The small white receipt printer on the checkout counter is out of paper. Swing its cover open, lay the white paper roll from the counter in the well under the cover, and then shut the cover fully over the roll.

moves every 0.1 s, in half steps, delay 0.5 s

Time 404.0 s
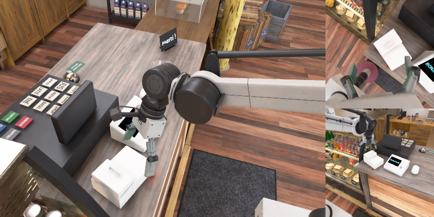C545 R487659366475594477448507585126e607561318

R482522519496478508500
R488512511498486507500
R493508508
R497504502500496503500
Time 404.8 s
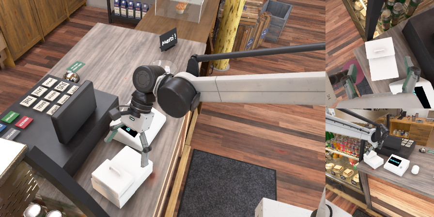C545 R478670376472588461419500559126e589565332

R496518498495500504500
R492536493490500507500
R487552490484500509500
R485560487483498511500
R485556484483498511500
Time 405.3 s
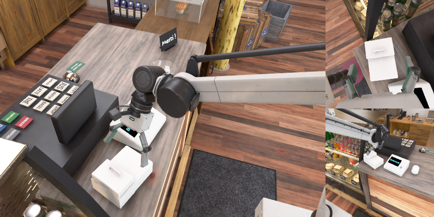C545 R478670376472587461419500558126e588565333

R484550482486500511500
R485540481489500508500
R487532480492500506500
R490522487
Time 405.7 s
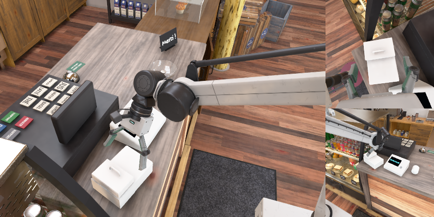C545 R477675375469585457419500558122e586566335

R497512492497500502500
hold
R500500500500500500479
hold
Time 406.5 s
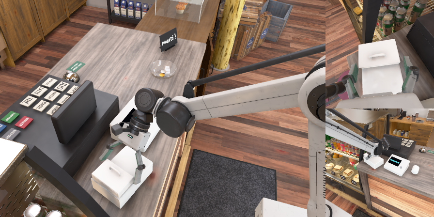C545 R473686370463577447418500558122e578570341

R498488497
R494476492
R489462486
R485456481
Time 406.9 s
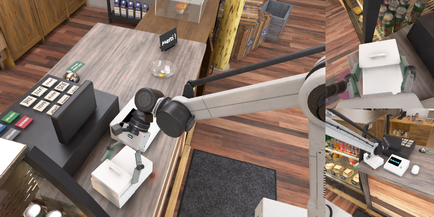C545 R473686370463577448418500558110e578570341

R482456476498500501500
R480456470
R477462467
R476466465500500500500
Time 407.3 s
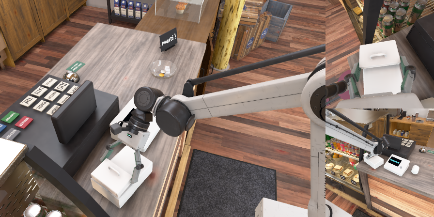C545 R473685370463577448418500558110e579570340

R477472467508500494500
R480480470519500488500
R483486475528500481500
R486492478535500476500
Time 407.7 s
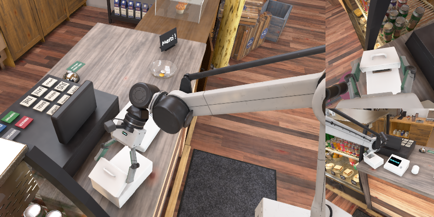C545 R470678366463577448418500558110e581568337

R487494480538500474500
R487496482539500475500
R488498484536500478500
R490498487531500481500
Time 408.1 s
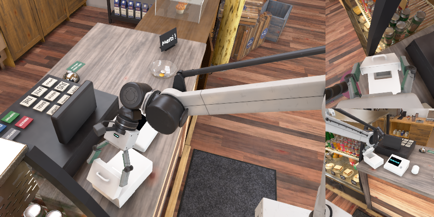C545 R466673360467582452418501557110e582567333

R493498490522500486500
R496502495514500492512
hold
hold
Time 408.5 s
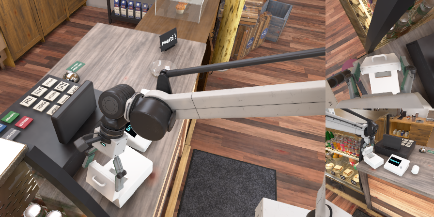C545 R464673357481594472418501557110e582566328

hold
hold
hold
R506484508
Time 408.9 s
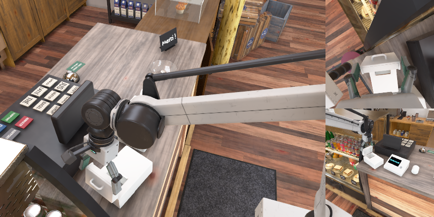C545 R462673355489598484418501558118e580567326

R516466521
R532454546500498500500
R549458568502496499500
R563472593504494499500
R572486608506492498460
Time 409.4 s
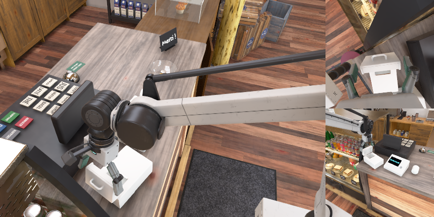C545 R462673355489598484418500558122e580567326

R568498622506490498460
R555504632506488495460
R538508639506488495469
R528510642506488495500
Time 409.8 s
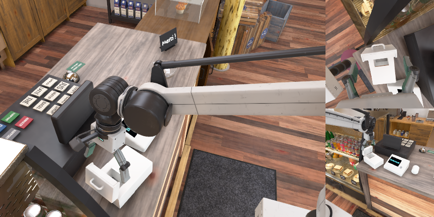C545 R468666363489598484418500557122e584565326

R522512644508490497500
R520512645508490497500
R520512645508490497500
R520512645508488497500
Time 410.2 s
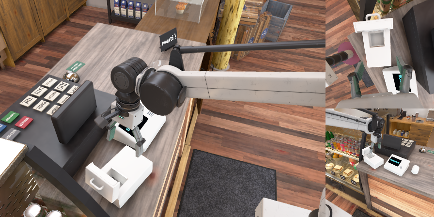C545 R478666380491599487415499552095e588565329

R520512645509488496500
R520512645509488496500
R519512644508490497500
R520512645508490497500
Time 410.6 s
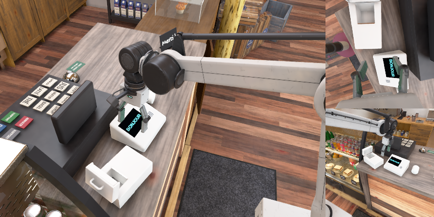C545 R482667404494599489412500547077e582568338

R519512644508490497500
R519512644508488497500
R517512635508490497500
R516510621507490500500
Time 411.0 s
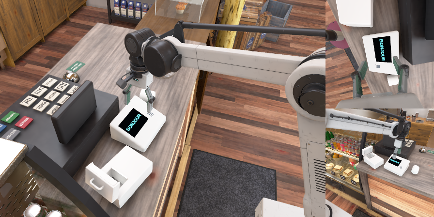C545 R485669429497600493409500540077e577573349

R513508593
R508504564504494499500
R503502538
R502500519
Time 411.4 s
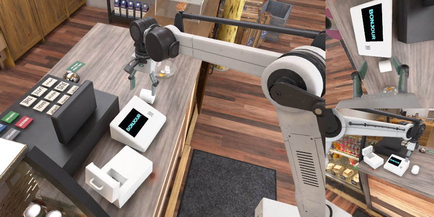C545 R489671456499600497406500534077e572581362

R500500510
hold
hold
hold
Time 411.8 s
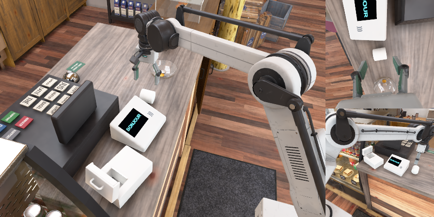C545 R491673471500600499405500530077e569589372

hold
R502520499
R503540500
R503562500
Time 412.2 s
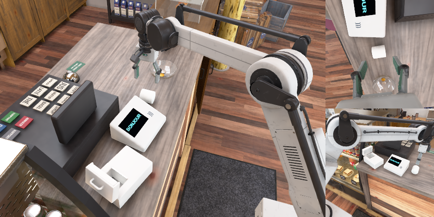C545 R491673473500600499404500530077e568590374

R503570500
R503568500
R501558502
R501548502
R500538500
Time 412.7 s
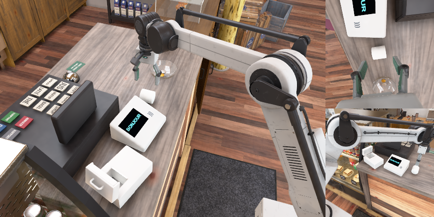C545 R491676473500600500404500530077e568591374

hold
R500512500
hold
R500502500500500500472
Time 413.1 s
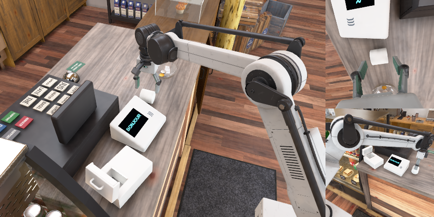C545 R492687473500600500404500530077e567593376

hold
hold
hold
hold
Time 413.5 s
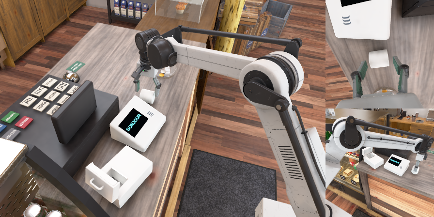C545 R492691473500600500404500530077e566594377

hold
hold
R500500500500500500490
hold
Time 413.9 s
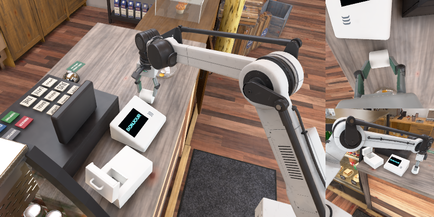C545 R492691473500600500404500530057e566594377

hold
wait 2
R500480500
R500460500
R500428500
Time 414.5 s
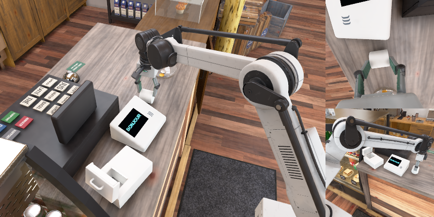C545 R492691473500600500404500530056e566594377

R499408498
R500394493
R498392481500502500500
R497410450500504500500
R494434416498508501500
R492462388498510501500
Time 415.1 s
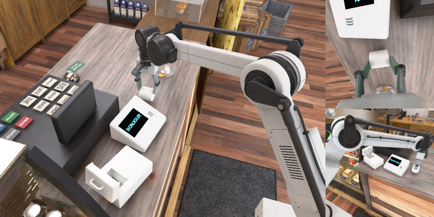C545 R492688473500600499404500530056e567593376

R493482372497512502500
R493494365497512502500
R491500363496514501500
R490500362496512501500
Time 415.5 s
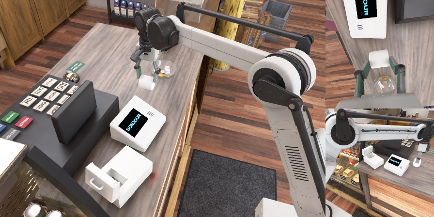C545 R492669471500600499405500530056e569588371

R491500363496512501500
R491500363496512501500
R493500362496514501500
R491500363496514501500
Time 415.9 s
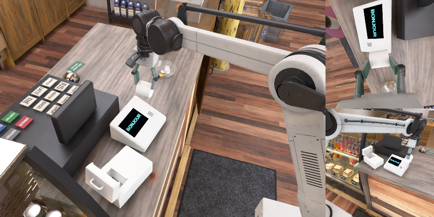C545 R490664451499600499407499536056e575578358

R491500363496512501500
R490500364494512502500
R487502367494512502500
R478508376496512501500
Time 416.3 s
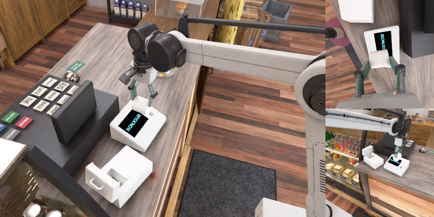C545 R489664431498600498409499542056e580571345

R468514386496510501500
R457522400496508501500
R453526415497508502500
R459522436
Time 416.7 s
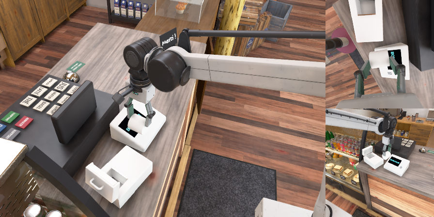C545 R487664405497600496413499550056e587566334

R470518455498504501500
R483510475
R489506486
hold
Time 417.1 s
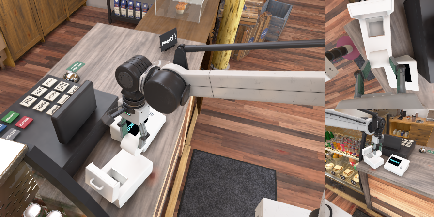C545 R484666387496600494416500555056e589564328

R498502497
R499500498
hold
hold
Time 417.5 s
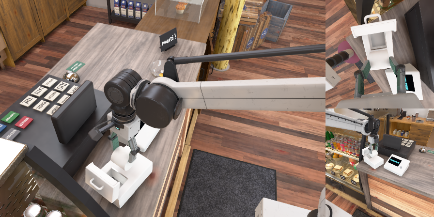C545 R477670376495600493418500557056e586565327

hold
R489504486503502498500
R478506471505502496500
R467510457508502494500
R464514452510502493500
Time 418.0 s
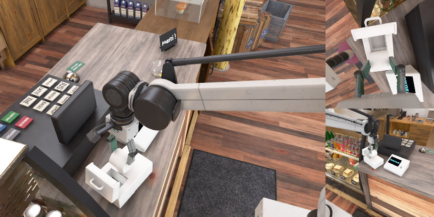C545 R476670375495600493418500558056e586565327

R469522459508502494500
R476530465506502495500
R486536478
R493538490502500499500
R496538495
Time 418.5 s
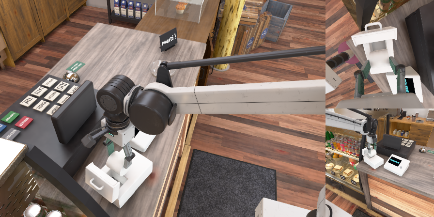C545 R473671371497600495419500558056e584565327

R499536498
R500536500
R500534500
R500532500
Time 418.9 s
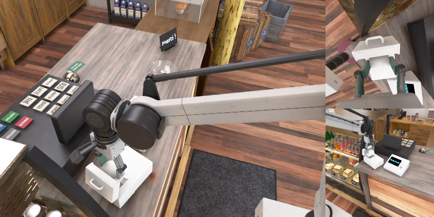C545 R469676365500600500419500559056e579567326

R500528500
R500520500
R500512500500500500519
hold
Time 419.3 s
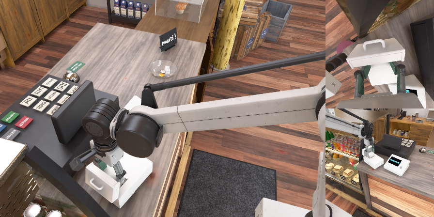C545 R469681364500600500419500559056e576568327

R500502500
hold
hold
hold
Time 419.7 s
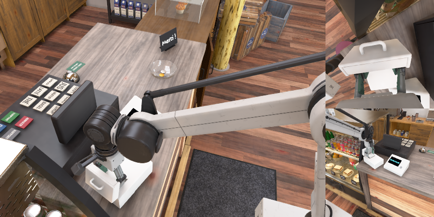C545 R469687364500600500419500559056e574569328

hold
hold
hold
hold
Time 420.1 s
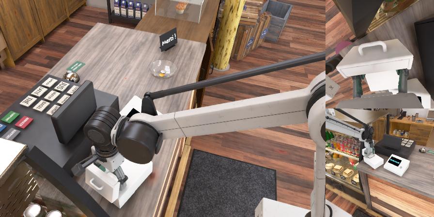C545 R469688364500600500419500559076e574569328

hold
R501482502492500506500
R502464503484500512500
R505444506475500519500
R506432508468500524500
R506426508465500527500
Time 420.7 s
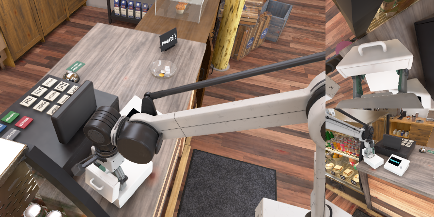C545 R469688365500600500419500559076e574569328

R506422508463500528500
R502426503462500526500
R498430497464500525500
R485446481465500524500
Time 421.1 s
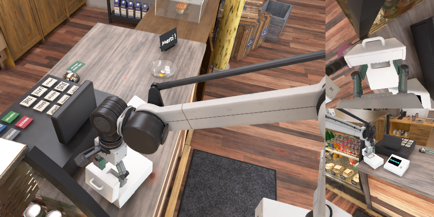C545 R469683365495600493419500559076e577568328

R472462463470500523500
R463480448473500521500
R458492441476500518500
R462498446481500515500
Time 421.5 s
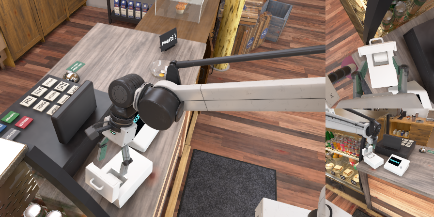C545 R470669366478593470419500559076e586565329

R466502455486500511500
R476510468490500507500
R482516476
R490524487
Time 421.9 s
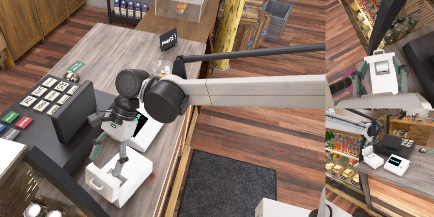C545 R466663361468584456419500559076e587565329

R498528497500500500500
R511524514505500496500
R524518532508500494500
R534514545514500489500
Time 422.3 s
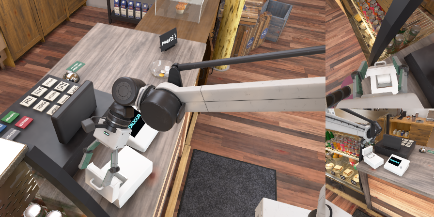C545 R460663353462577448419500559076e585566330

R537514552518500487500
R537524552521500484500
R536530551522500483500
R534536545522500483500
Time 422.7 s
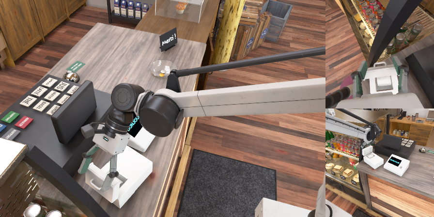C545 R460668353463578449419500559076e583566330

R526540538521500484500
R518538527516500488500
R513534518513500490500
R507526510510500493500
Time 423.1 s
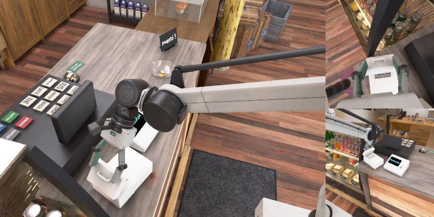C545 R466670361468585457419500559076e584566331

R505520506
R502518503
R501518502
hold
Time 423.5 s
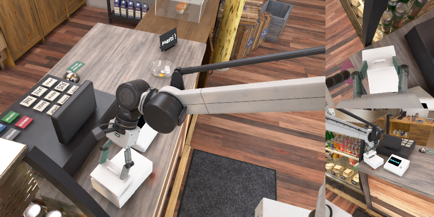C545 R470677367476591466419500559076e584566331

R500512500500500500497
hold
hold
hold
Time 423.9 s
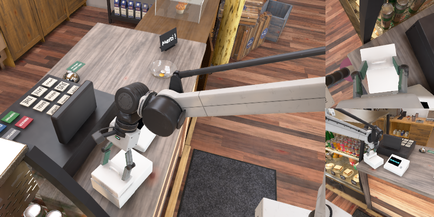C545 R471680368478593470419500559076e582567332

hold
R500496500500500500496
R500478500500500500540
R501452502500500500540
R506430508500500500540
R518422524500500500540
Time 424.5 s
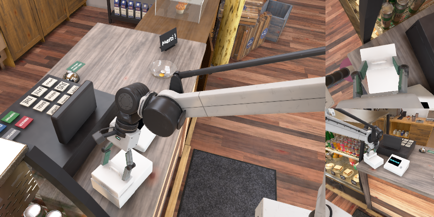C545 R471680368478593470419500559076e582567332

R527424539500500500531
R538428549
R539436551
R530452543
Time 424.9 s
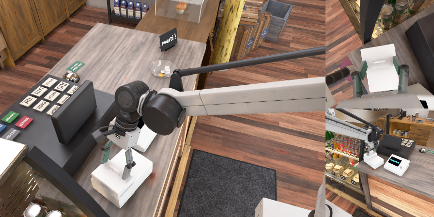C545 R471678368478593470419500559077e584566331

R520466530
R512482516
R507488510
R505494506
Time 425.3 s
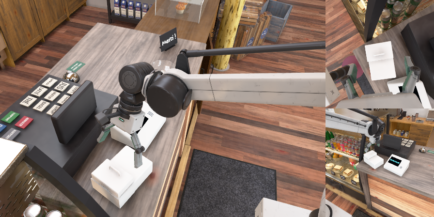C545 R475664373478593470419500559126e590564329

hold
hold
hold
hold
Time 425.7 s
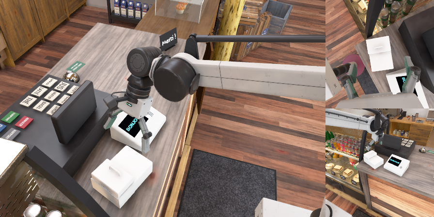C545 R479657379478593470419500559126e593563329

hold
hold
hold
hold
